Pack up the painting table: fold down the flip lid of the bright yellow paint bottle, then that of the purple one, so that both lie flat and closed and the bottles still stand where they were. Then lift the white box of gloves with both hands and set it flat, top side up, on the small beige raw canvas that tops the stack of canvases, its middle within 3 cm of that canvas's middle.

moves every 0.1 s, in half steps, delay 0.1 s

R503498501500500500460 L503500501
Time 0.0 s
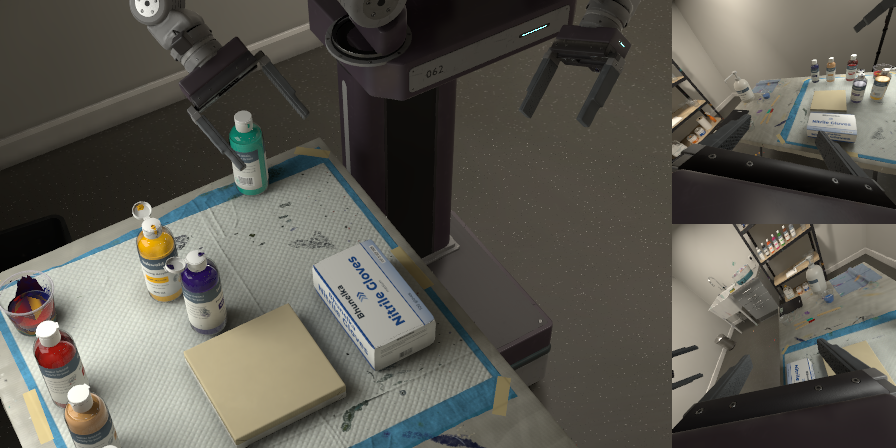C547 R468779550563552442423533446110e470704611 L573791571451546426439543567110e597701644

R497502505501504502460
R490510509499508503460
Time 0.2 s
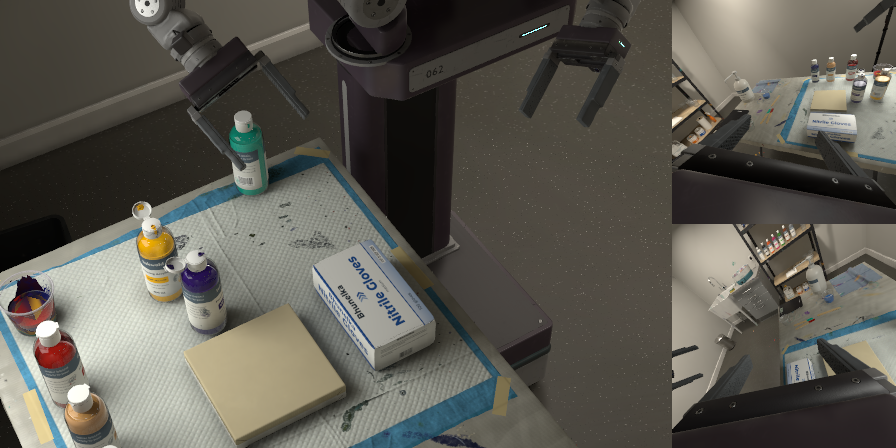C547 R467780550562552441422532446108e470704611 L573791571451546426439543567110e597701644

R478524517499516504460
R464540526501524508460
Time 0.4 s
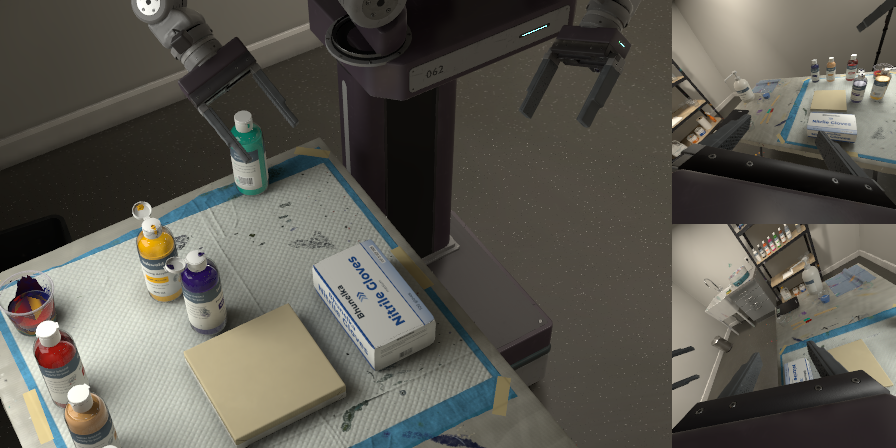C547 R466781551560552439420531449068e470704611 L573791571451546426439543567110e597701644

R454548533502530512460
R451552537502532514461
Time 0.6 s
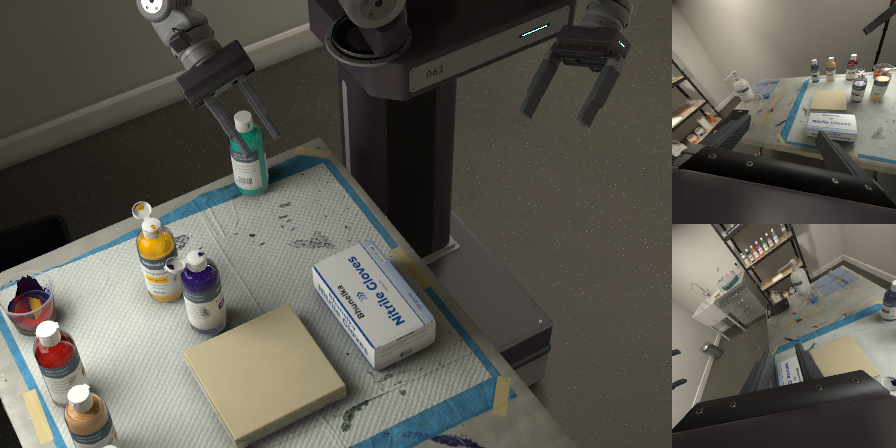C547 R462786554552554433414529457029e469704613 L573791571451546426439543567110e597701644

R449554537502534514500
R449554537504534511500
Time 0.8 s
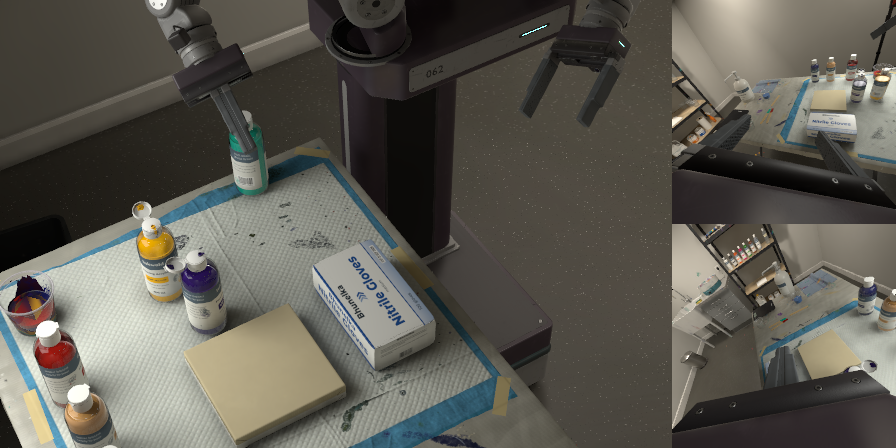C547 R456792557541556428409525468000e468704616 L573791571451546426439543567110e597701644

R448556540506534511500
R448554540506534513500
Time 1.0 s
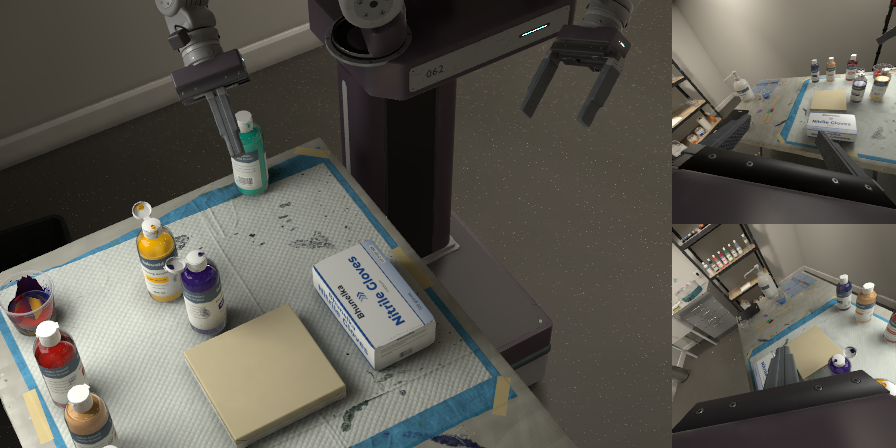C547 R449799562526559423404521483000e464705620 L573791571451546426439543567110e597701644

R448554540508534512500
R448554540507534510500
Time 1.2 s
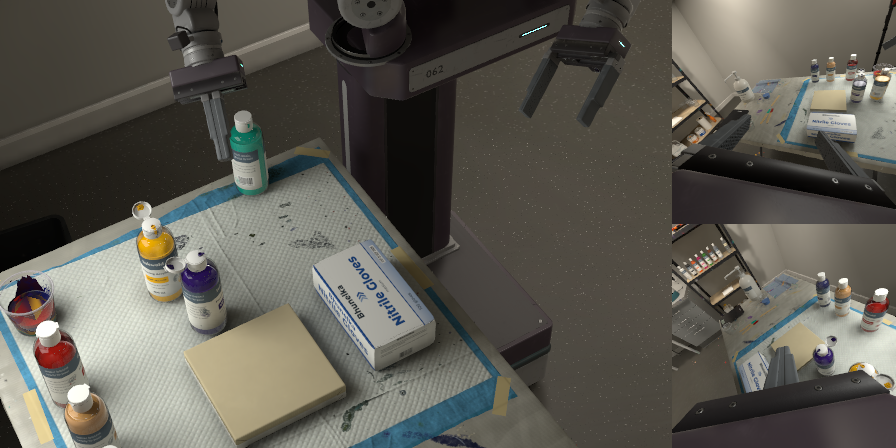C547 R443805567514561422402517496000e462706622 L573791571451546426439543567110e597701644

R446556542509534510500
R446556542509534510500
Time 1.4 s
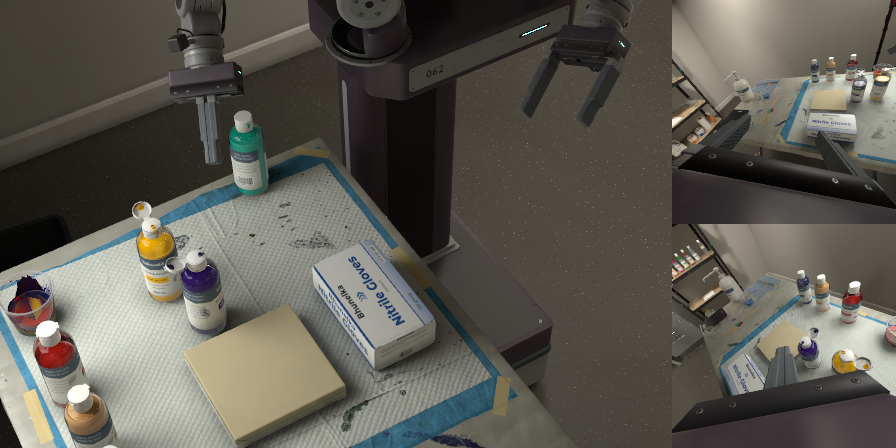C547 R438810570505563422401515505000e460708624 L573791571451546426439543567110e597701644

R446556542511534509500
R447556544511534509500
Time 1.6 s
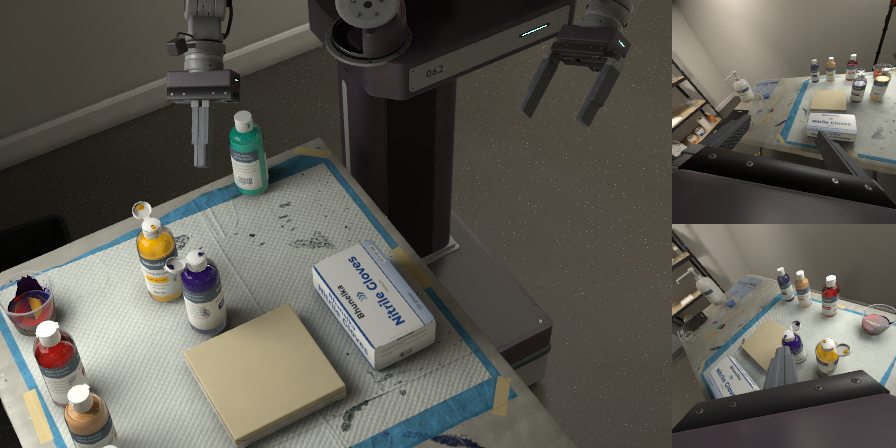C547 R431818575491566426403511521000e455712626 L573791571451546426439543567110e597701644

R447556544511534507500
R447556546511534507500
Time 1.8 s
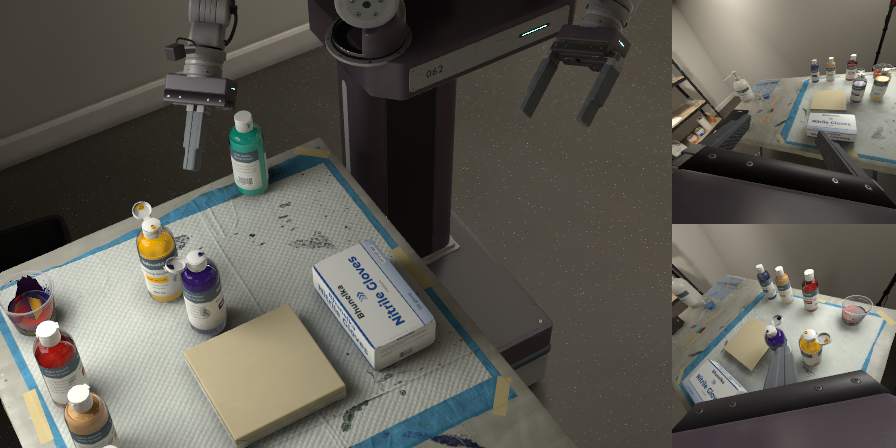C547 R427822579483568429405508530000e454713627 L573791571451546426439543567110e597701644

R447554546512534505500
R451552545512534505500
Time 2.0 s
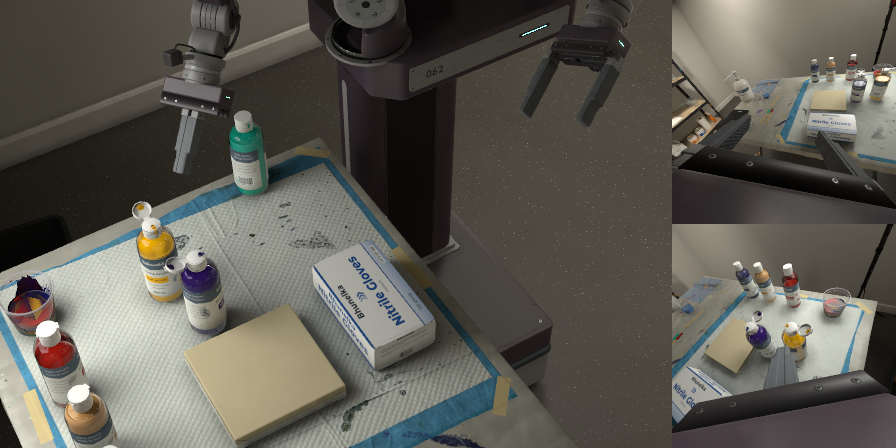C547 R419830585471571435410504544000e448719629 L573791571451546426439543567110e597701644

R461540535509528503500
R472526526508518504500
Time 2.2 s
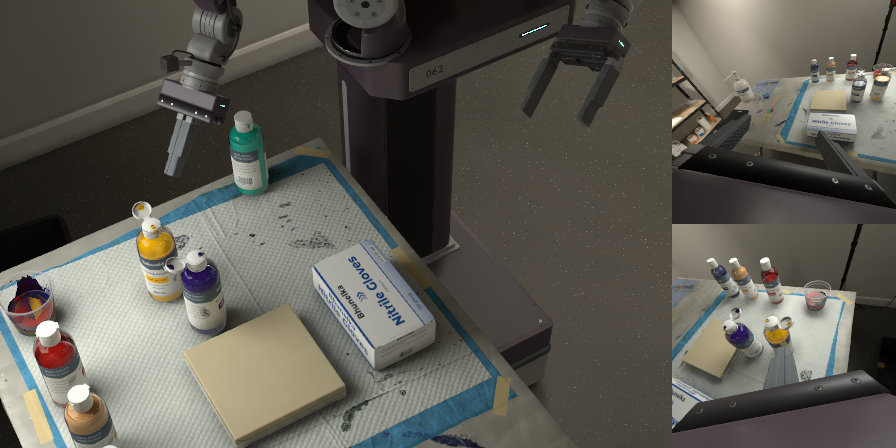C547 R416834589466572440415502552000e447721629 L573791571451546426439543567110e597701644

R485514513505510503500
hold
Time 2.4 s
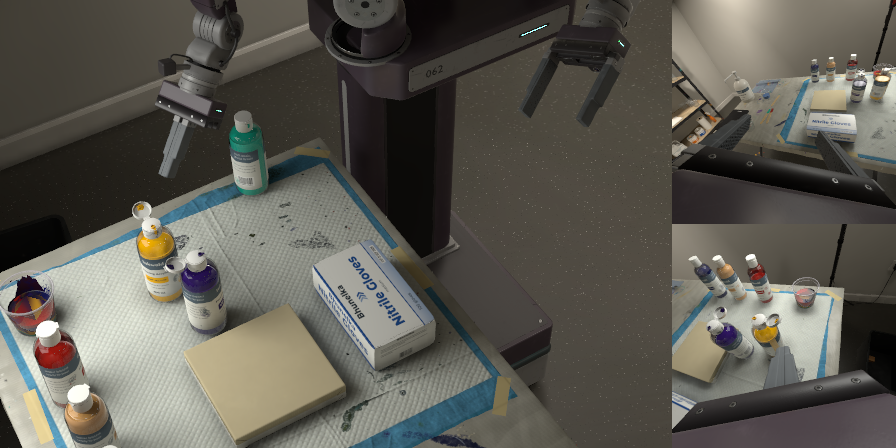C547 R413837591461573444418500557000e445724629 L573791571451546426439543567110e597701644

hold
hold
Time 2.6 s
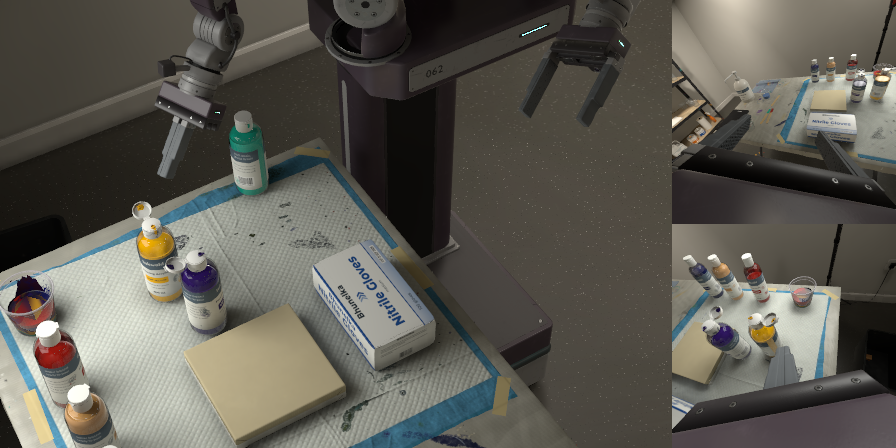C547 R413837591461573444418500557000e445724629 L573791571451546426439543567110e597701644

hold
hold
R502496499
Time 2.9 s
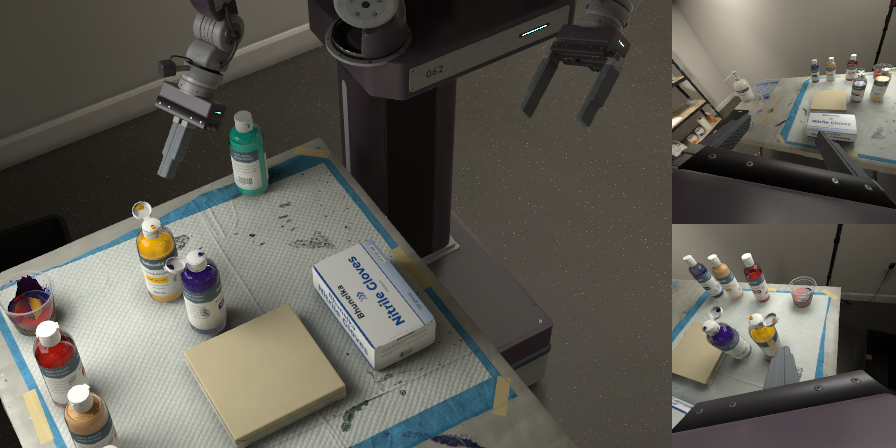C547 R413837591461573444418500557000e445724629 L573791571451546426439543567110e597701644

R502494499
hold
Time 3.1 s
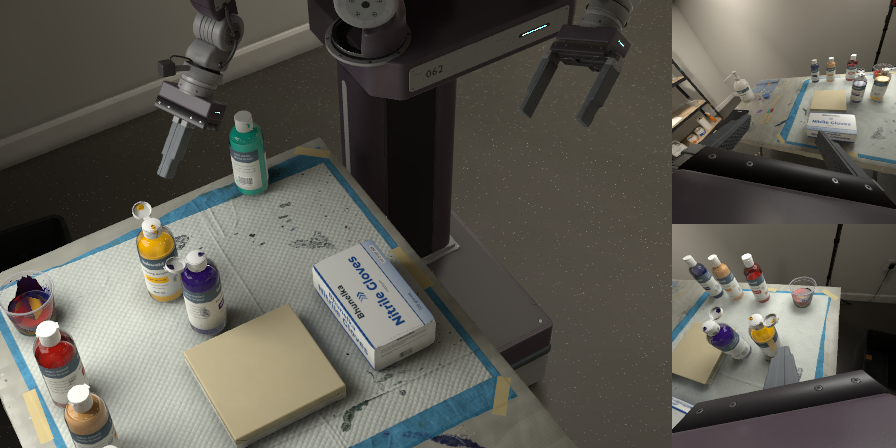C547 R413837591461573444418500557000e445723629 L573791571451546426439543567110e597701644

hold
R501500497
R498506492
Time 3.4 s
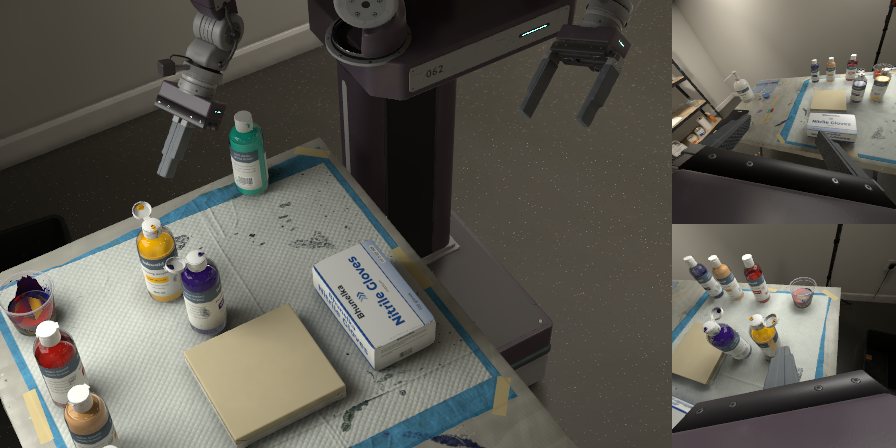C547 R413837591461573444418500557000e445723629 L573791571451546426439543567110e597701644

R493514483
R486524475
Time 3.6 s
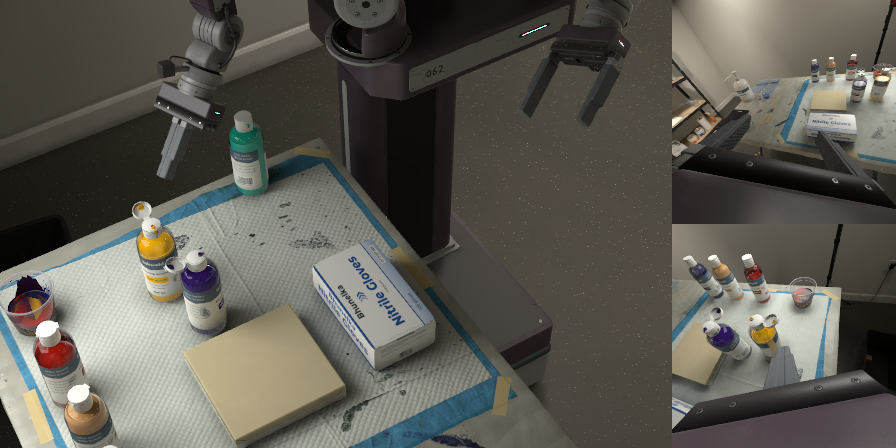C547 R413837590461573444418500557000e444724628 L573791571451546426439543567110e597701644

R481532466
R478530463
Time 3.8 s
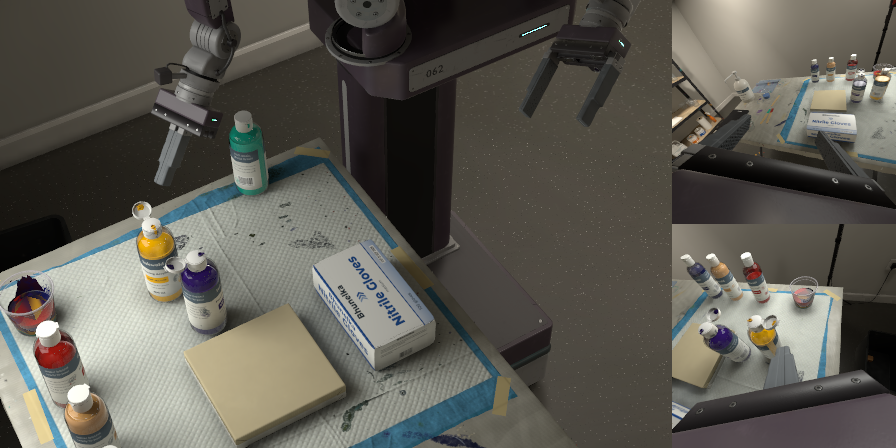C547 R411840588461573444418500557000e443726626 L573791571451546426439543567110e597701644

R478522463
R482504468
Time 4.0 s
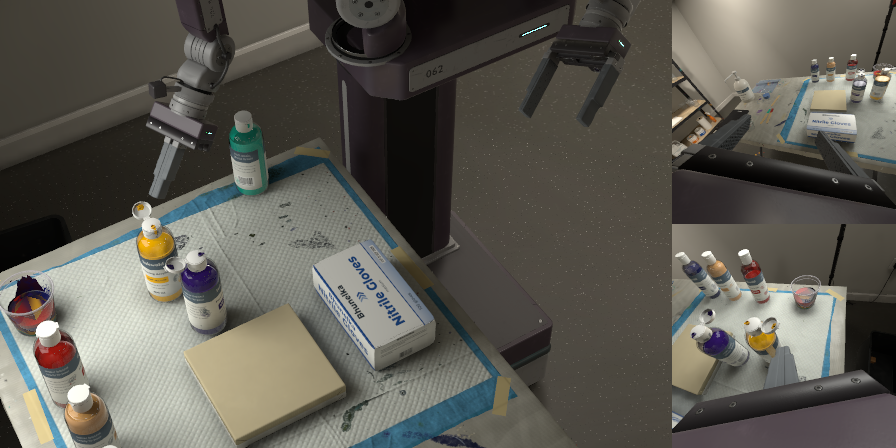C547 R408843584461573444418500557000e441730622 L573791571451546426439543567110e597701644

R488486475
R494470481
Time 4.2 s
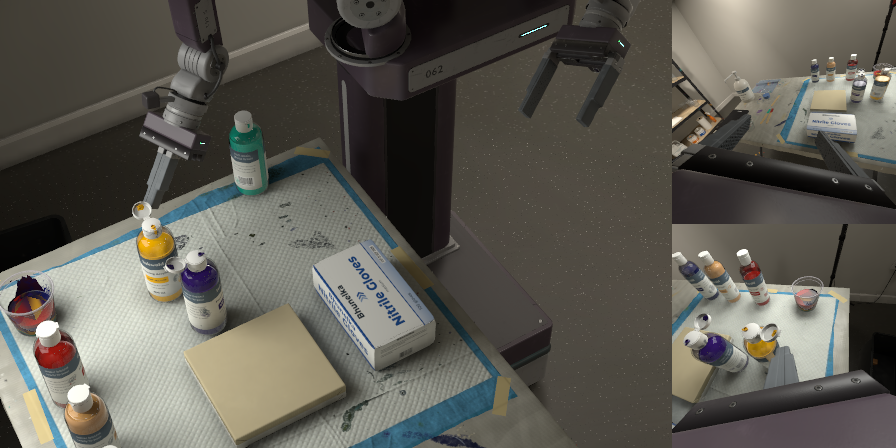C547 R406845580461573444418500557000e440731619 L573791571451546426439543567110e597701644

R498464486
R500464485
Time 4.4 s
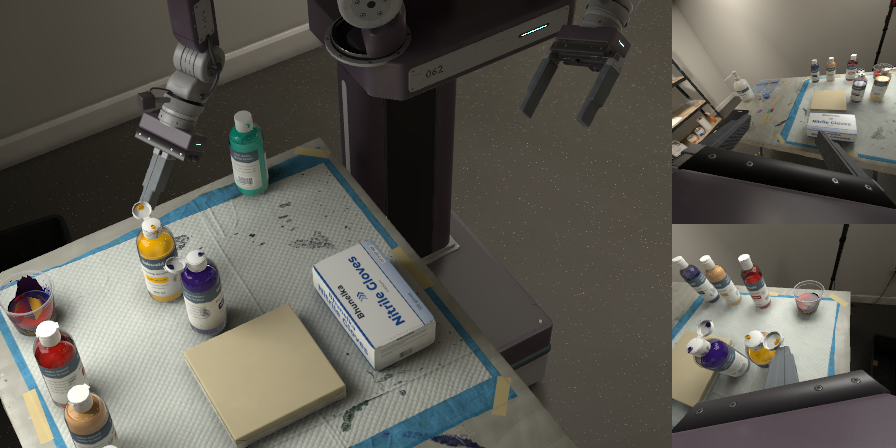C547 R405841577461573444418500557000e443727617 L573791571451546426439543567110e597701644

R500466481
R505472475
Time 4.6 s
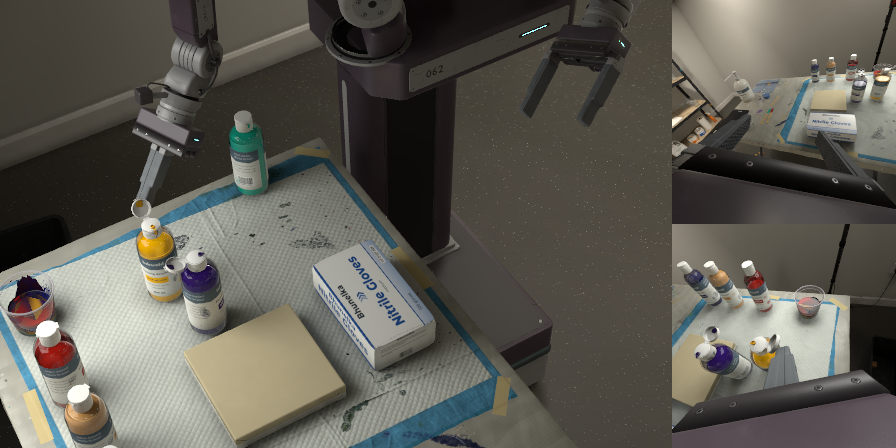C547 R405838576461573444418500557000e444726616 L573791571451546426439543567110e597701644

R508476472
R512480471
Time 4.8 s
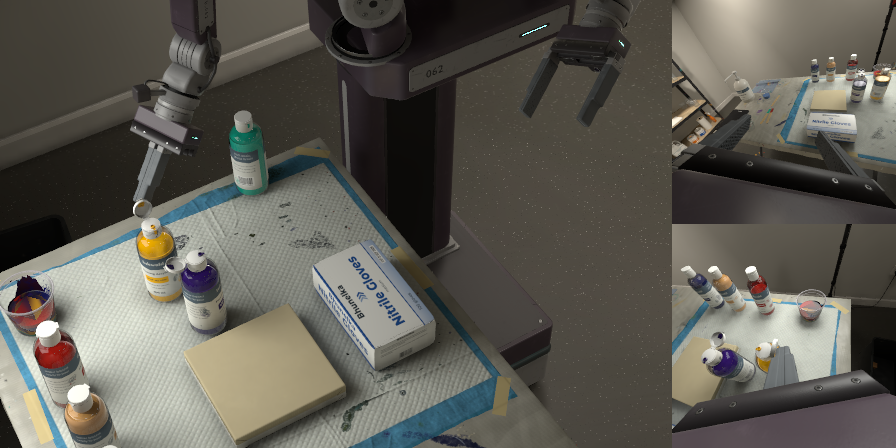C547 R405835574461573444418500557000e446723615 L573791571451546426439543567110e597701644

R513482469
R515490468
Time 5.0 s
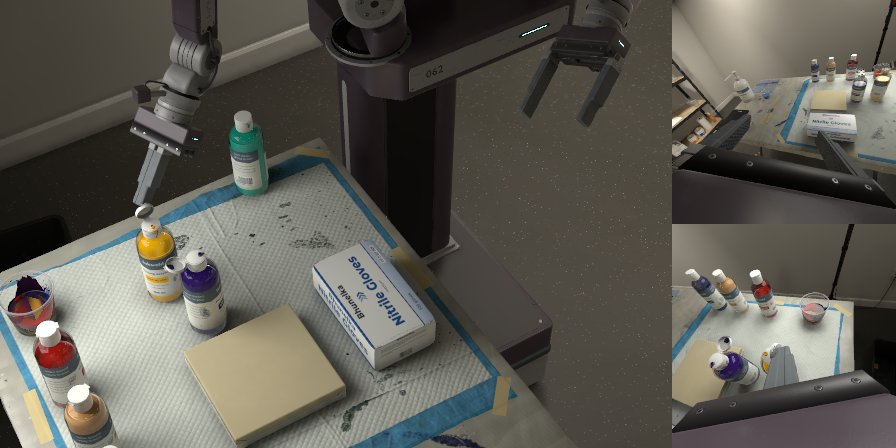C547 R406833571461573444418500557000e448721613 L573791571451546426439543567110e597701644

R515496468
R514504472
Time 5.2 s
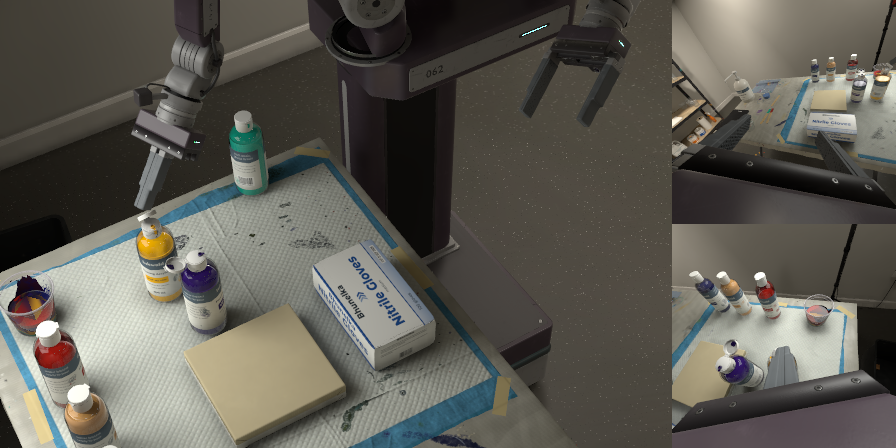C547 R407832567461573445418500557000e449720610 L573791571451546426439543567110e597701644

R512510477
R507514487
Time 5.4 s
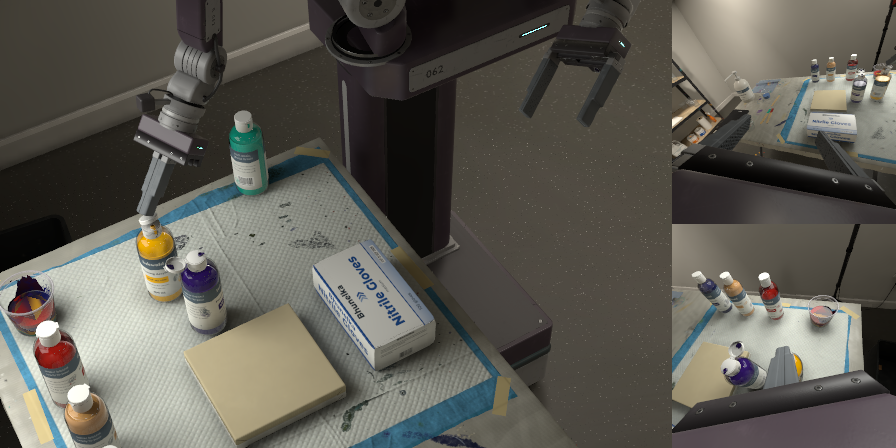C547 R409833564461573445418500557000e450721607 L573791571451546426439543567110e597701644

R505516494
R504514499
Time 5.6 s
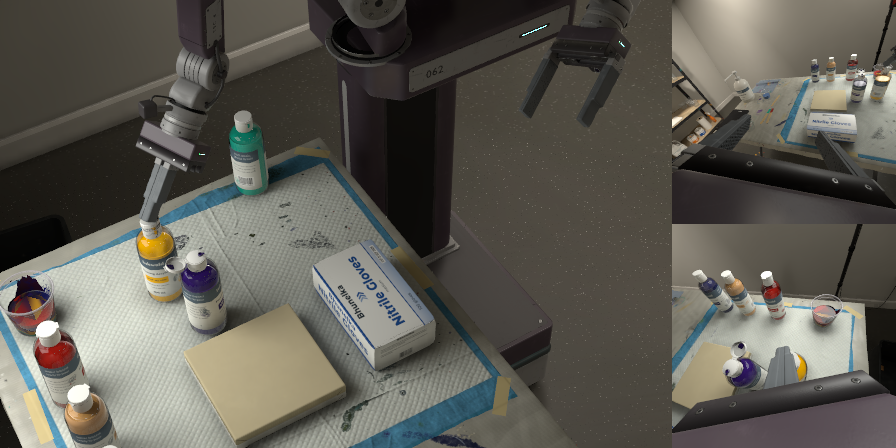C547 R409834562461573444418500557000e449722606 L573791571451546426439543567110e597701644

R503516501
R503520501
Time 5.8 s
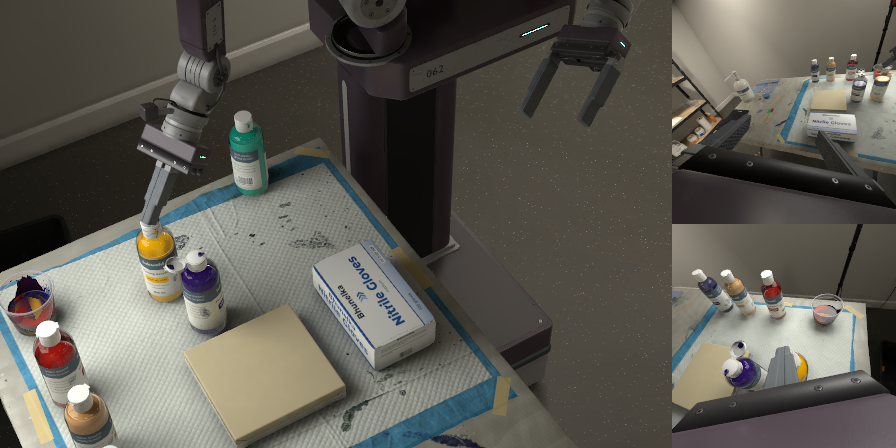C547 R409835562461573444418500557000e449723605 L573791571451546426439543567110e597701644

R503522501
hold
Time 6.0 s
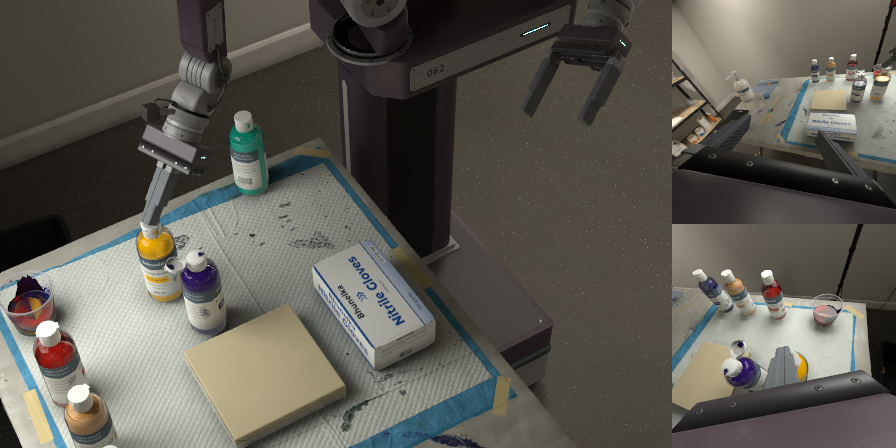C547 R409835562460572443418500557000e448724605 L574791571451546426439543567110e597701644

hold
hold
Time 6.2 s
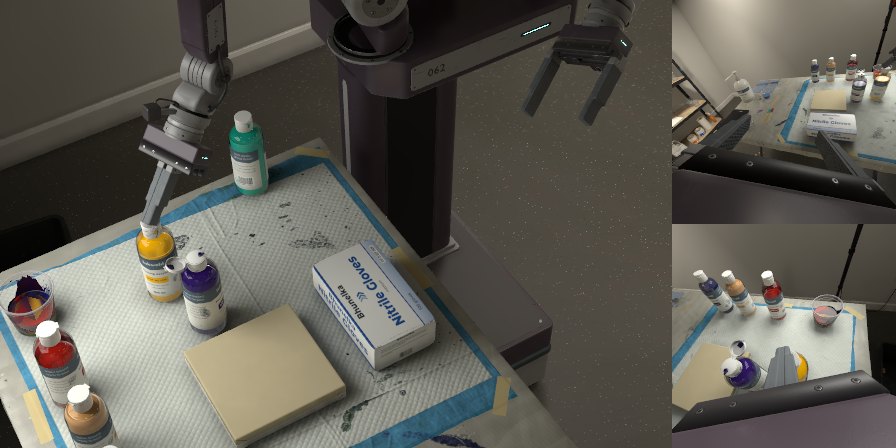C547 R409835562460572443418499557000e448725605 L574791571451546426439543567110e597701644

R500510500
R502498499
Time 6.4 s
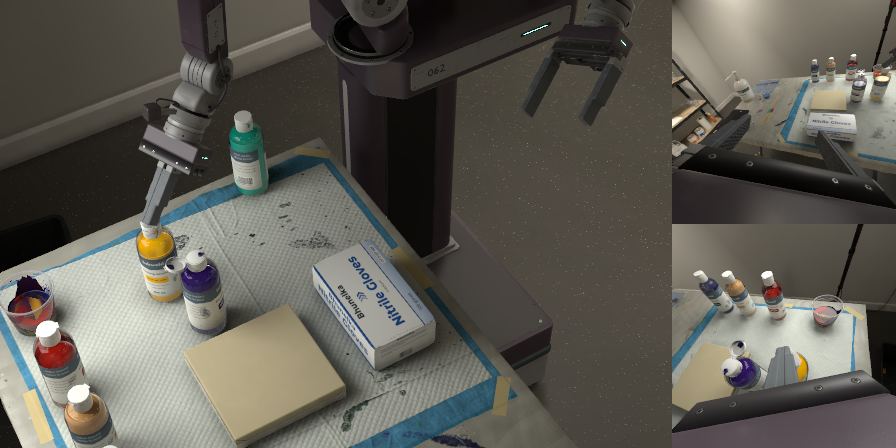C547 R409835562460572443418500557000e448725605 L574791571451546426439543567110e597701644

R503478495501494497500
R505462490500486500500
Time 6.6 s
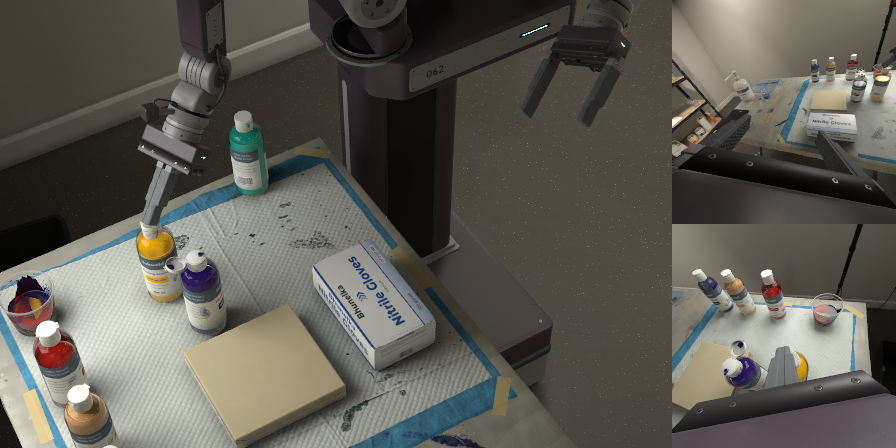C547 R409835562461573444418500557000e449724605 L573791571451546426439543567110e597701644

R508466487499476503500
R512484484499468503500
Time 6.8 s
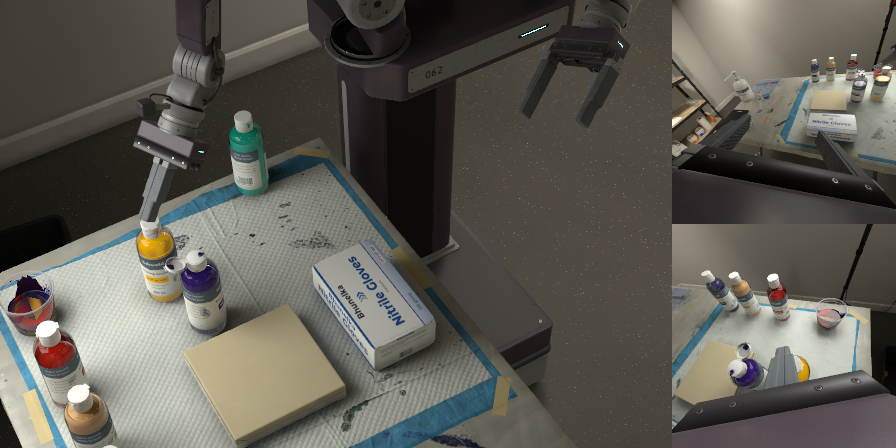C547 R410830560466572440413500549000e451720607 L573791571451546426439543567110e597701644

R510496480498464501500
R510502480498464501500
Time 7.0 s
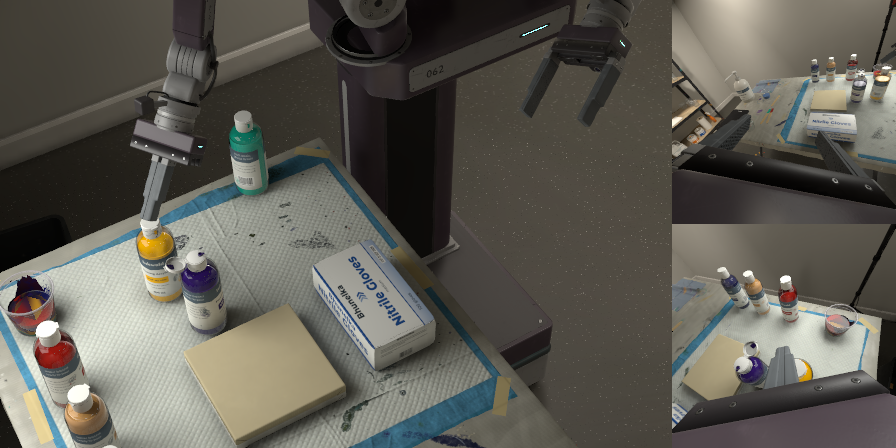C547 R411830558474572436407499537000e449721609 L574791571451546426439543567110e597701644

R511506482498464501500
R512508484500464500500
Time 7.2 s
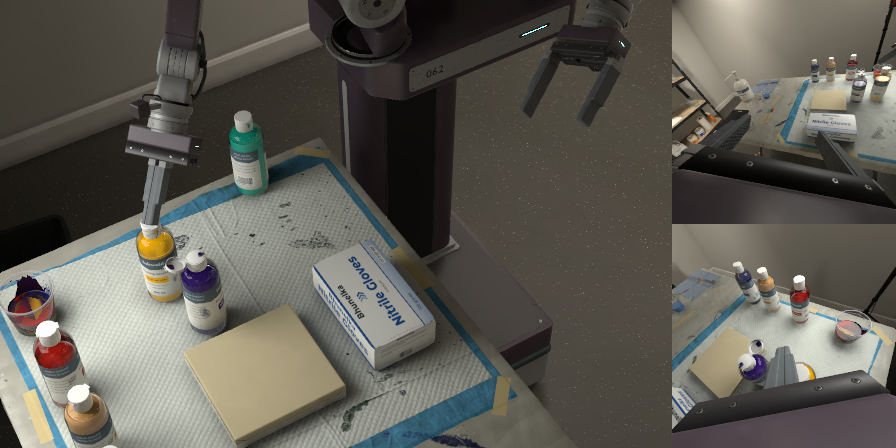C547 R412831556482572433403499525000e448723609 L573791571451546426439543567110e597701644

R514508483500464500500
R514512485500464500500
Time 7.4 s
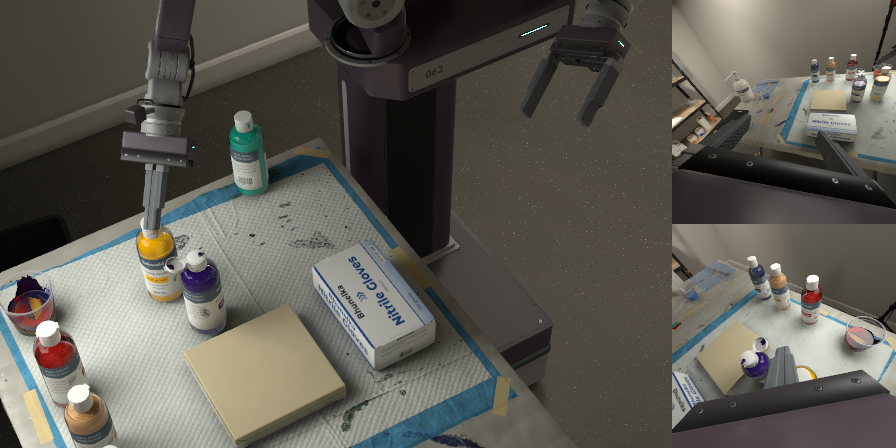C547 R413832554489572431401499515000e447724609 L573791571451546426439543567110e597701644

R512514486500464500500
R511516488500466500500
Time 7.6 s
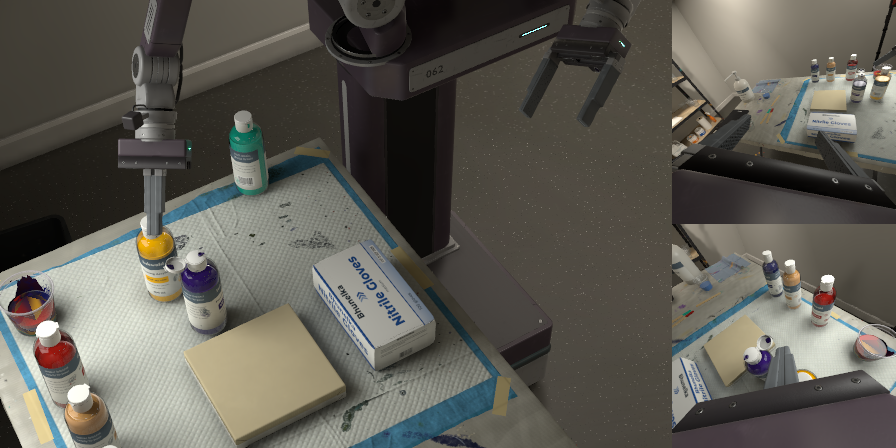C547 R414833552501572430400499499000e444729609 L573791571451546426439543567110e597701644

R510516491500472500500
R509512495500478500500
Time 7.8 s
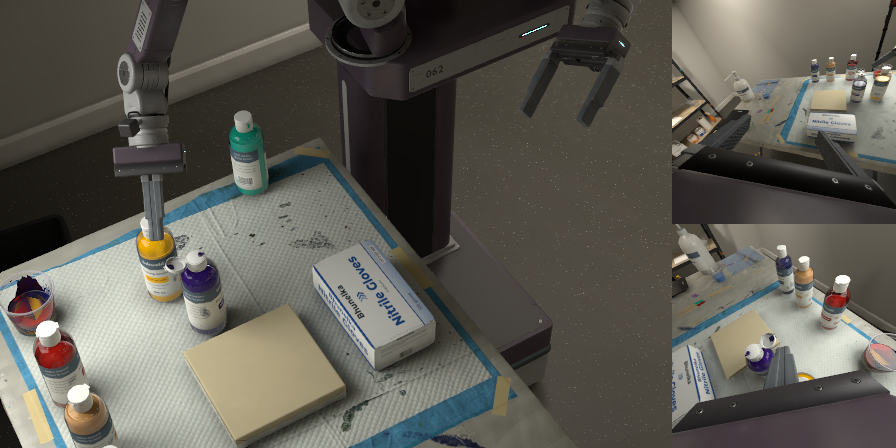C547 R415835551508572431401500488000e442732608 L573791571451546426439543567110e597701644

hold
R504500499
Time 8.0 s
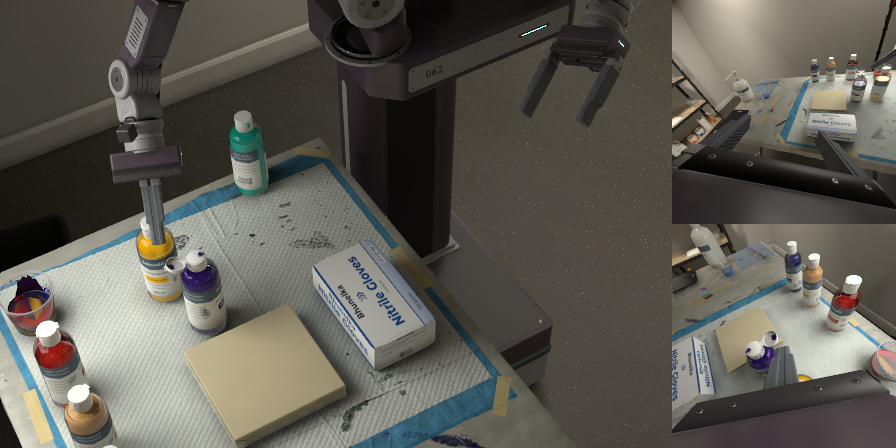C547 R415836551512572432401500483000e441733608 L573791571451546426439543567110e597701644

R502498499500500500500
hold
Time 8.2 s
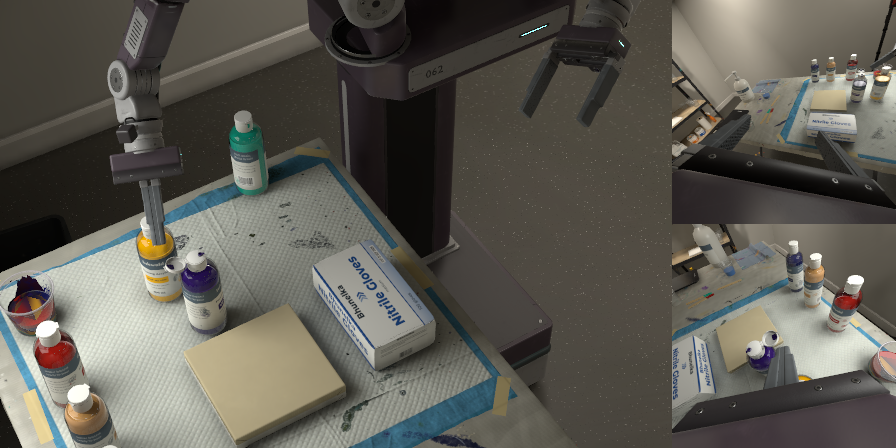C547 R415836551512572432401500483000e441734608 L573791571451546426439543567110e597701644

hold
R505510494 L492500494501502504490
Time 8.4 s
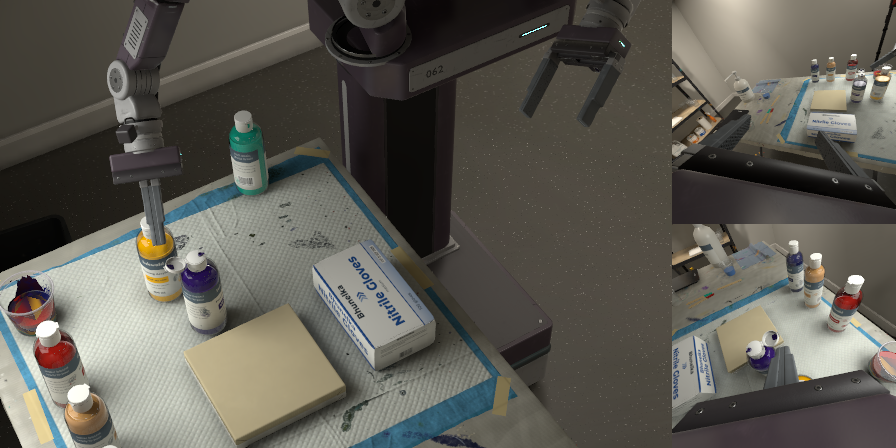C547 R415836551512572432402500483000e441734608 L573791571451546426439543567110e597701644

R507522487 L479504486504504507500
R508534479 L460508473507508510500
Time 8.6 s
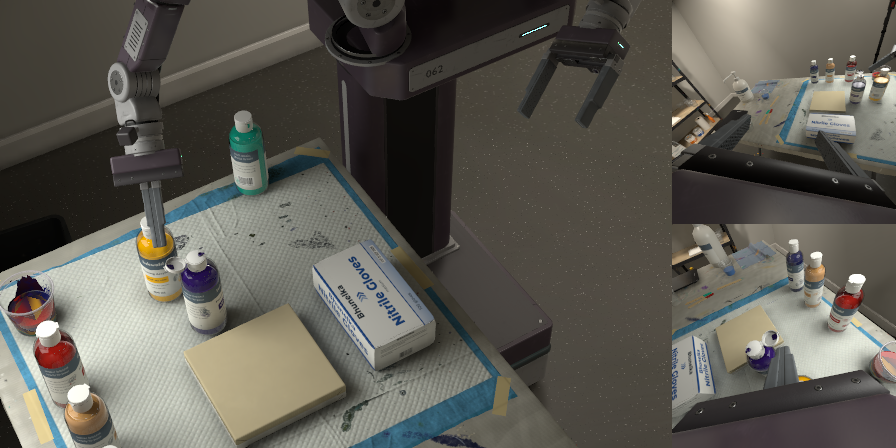C547 R416839550512572432402500483000e441736607 L571791570449546427439540568110e597702643

R508540472 L442512462511510515500
R508530466 L428516451515514520500
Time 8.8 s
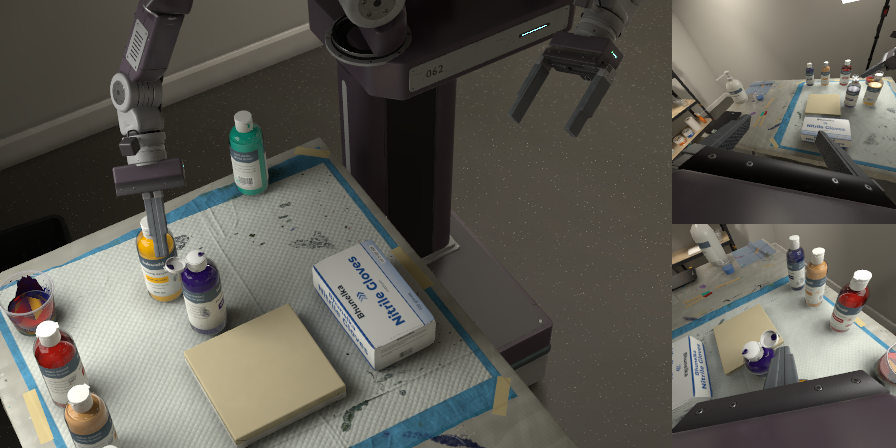C547 R416842548512572432402500483000e440738606 L567792567445546430440536571110e596702641

R509510463 L420516446517516522500
R511484474 L416516447519516521500
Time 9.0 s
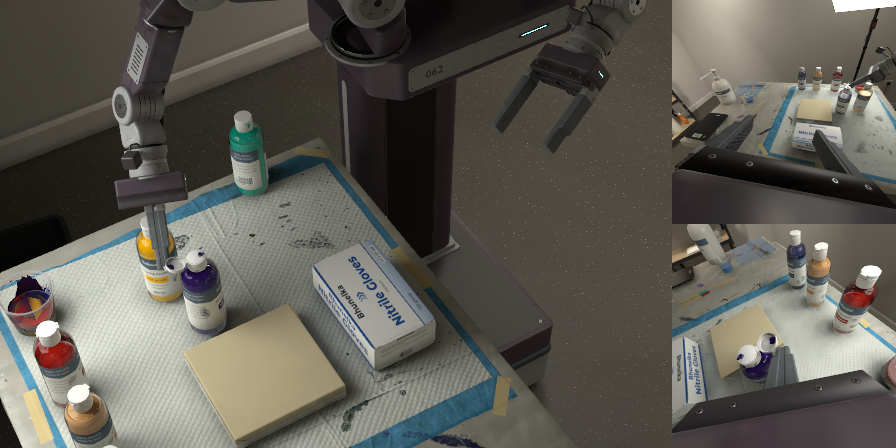C547 R417845544512572432402500483000e440741603 L558794561438546436441527576100e594705635

R508468487 L416516447519516521500
R508460493 L416516447521516519500
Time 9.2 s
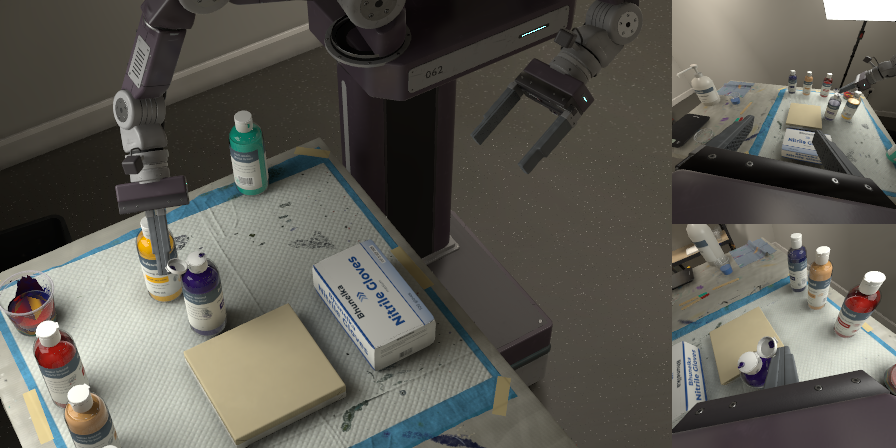C547 R418843541512572432401500483000e441740601 L549796555431545443444517581100e592710629

R513462496 L416516447522516518500
R519466500 L416516447524514517500
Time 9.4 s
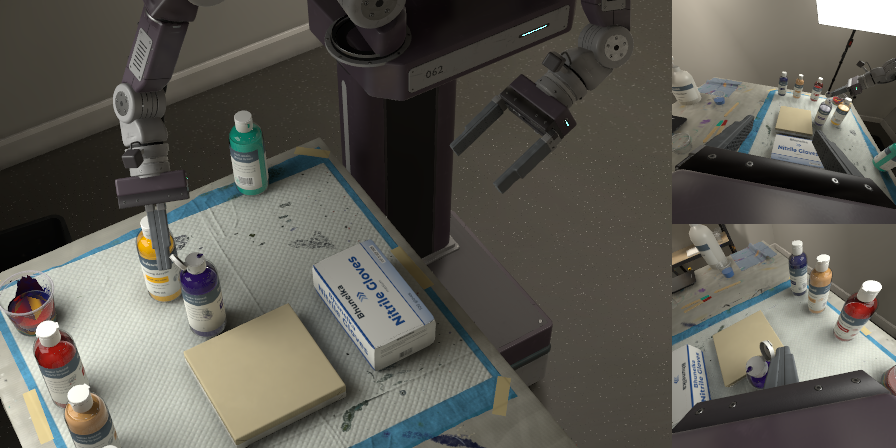C547 R419839540512572432401500483000e442737601 L540798549425545451449507586100e589715622

R524470503 L419516448524514516500
R530474507 L424514453521514512500
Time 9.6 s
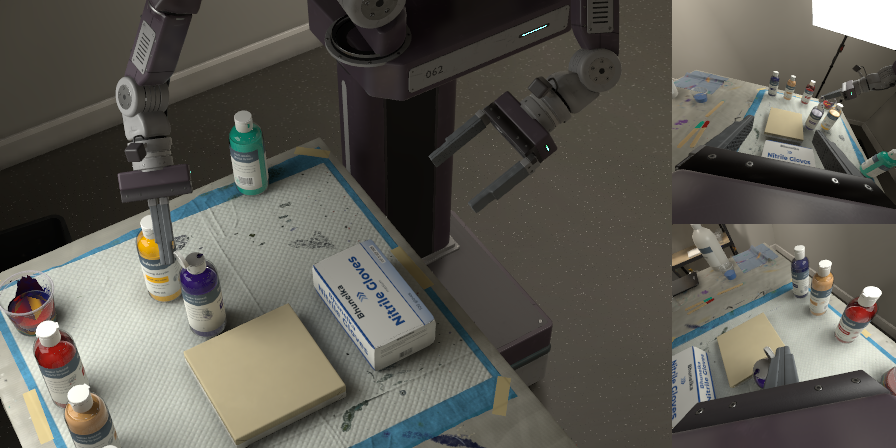C547 R421835540511572432401500483000e444733601 L531800543420544460453495588100e586722616

R533480513 L434512458520512510500
R536488514 L455508470515508508500
